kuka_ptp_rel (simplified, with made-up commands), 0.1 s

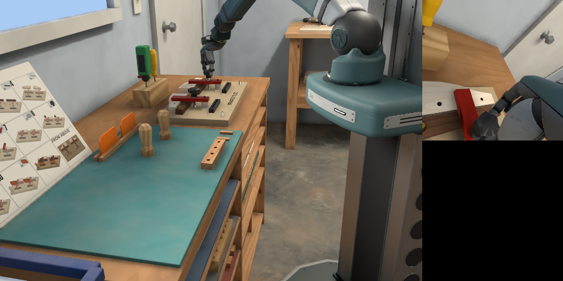R joints 77 56 70 16 2, 248 -714 896, 1 -1 -100, 20 -98 1, 19, tips 16 23 124, 16 70 126, 6 44 63. Torso joints 638. Base. Camera 671 857 1284, -24 -89 -39, -96 27 -3

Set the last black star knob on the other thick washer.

PTP_REL {A1 -0.01, A2 0.14, A3 -0.35, A4 0.56, A5 -0.22}
GRIP(4.3)
